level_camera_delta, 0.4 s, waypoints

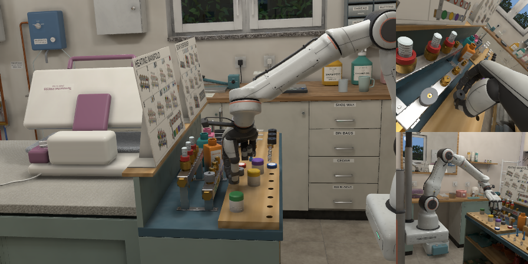R 86 504 1393, 0 100 0, -7 0 100, 25, tips 21 44 176, 33 90 178, 8 90 177, -14 57 87, -30 57 78. Base. Camera 1435, -1 25 97, 100 5 0

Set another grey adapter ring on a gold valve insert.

R462433496500459500485t501516496i499491497m500492497r499502494l499502495 B500500500
